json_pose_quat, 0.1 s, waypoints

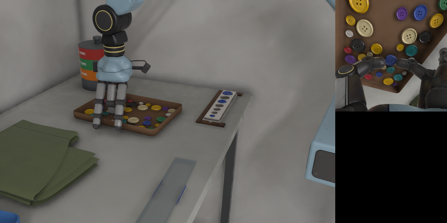R 753 45 22, 1 -1 -100, -40 91 -1, 22, tips 0 -25 157, 30 116 164, 0 21 160, -30 118 163. Base. Camera 107 836 479, 46 -78 -42, -86 -51 0
{"arm": {"position": [0.753, 0.045, 0.022], "rotation": [0.004, -0.207, 0.978, -0.005], "gripper": 0.022, "thumb": [0.000, -0.025, 0.157], "index": [0.030, 0.116, 0.164], "middle": [0.000, 0.021, 0.160], "ring": [-0.030, 0.118, 0.163]}, "base": [0.000, 0.000, 0.000]}

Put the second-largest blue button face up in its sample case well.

{"arm": {"position": [0.739, 0.043, 0.044], "gripper": 0.021, "thumb": [0.000, -0.024, 0.157], "ring": [-0.030, 0.120, 0.162]}}
